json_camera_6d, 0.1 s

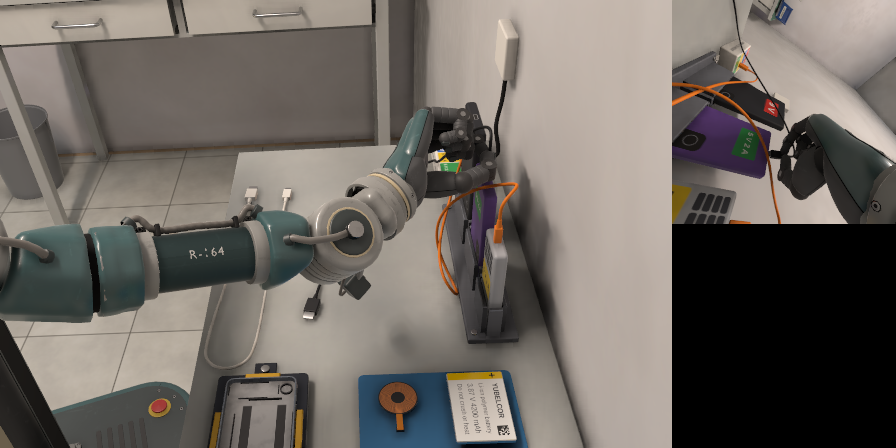R 172 -77 749, 98 -12 13, -18 -76 62, 0, tips 14 40 106, 20 53 109, 7 44 67, -10 42 60, -21 40 55. Base. Camera 597, -6 -78 -63
{"arm": {"position": [0.172, -0.077, 0.749], "rotation": [-0.026, 0.639, 0.769, -0.180, -0.760, 0.625], "gripper": 0.000, "thumb": [0.014, 0.040, 0.106], "index": [0.020, 0.053, 0.109], "middle": [0.007, 0.044, 0.067], "ring": [-0.010, 0.042, 0.060], "little": [-0.021, 0.040, 0.055]}, "base": [0.000, 0.000, 0.000]}

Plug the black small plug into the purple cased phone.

{"arm": {"position": [0.172, -0.069, 0.750], "rotation": [-0.031, 0.642, 0.766, -0.175, -0.758, 0.628], "gripper": 0.000, "thumb": [0.018, 0.044, 0.104], "index": [0.020, 0.047, 0.106], "middle": [0.007, 0.044, 0.069], "ring": [-0.010, 0.041, 0.061], "little": [-0.021, 0.039, 0.056]}, "base": [0.000, 0.000, 0.000]}
